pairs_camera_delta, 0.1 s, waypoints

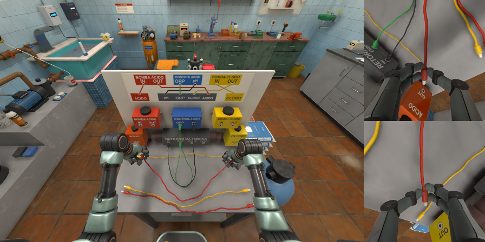R 264 235 737, -7 54 84, -66 -65 37, 5, tips 0 -12 143, 12 8 146, -12 12 146. L -204 190 680, 18 48 86, -75 64 -20, 5, tips 0 12 144, 12 -9 145, -12 -11 146. Base. Head 0 46. Camera 762, 0 -70 -72

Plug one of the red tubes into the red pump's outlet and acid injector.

R: position x=-26 y=-8 z=+9 rotation rx=+1.9 ry=-7.7 rz=-5.1 grip=-5 thumb thumb_x=+0 thumb_y=+30 thumb_z=-19 index index_x=+0 index_y=-25 index_z=-14 middle middle_x=+0 middle_y=-25 middle_z=-13 | L: position x=+9 y=-26 z=-5 rotation rx=+2.4 ry=+8.1 rz=+3.3 grip=-5 thumb thumb_x=+0 thumb_y=-30 thumb_z=-19 index index_x=+0 index_y=+24 index_z=-14 middle middle_x=+0 middle_y=+26 middle_z=-14 | base forward=+1 left=+0 turn_left=+0.0 | head pan=+0.6 tilt=-0.2
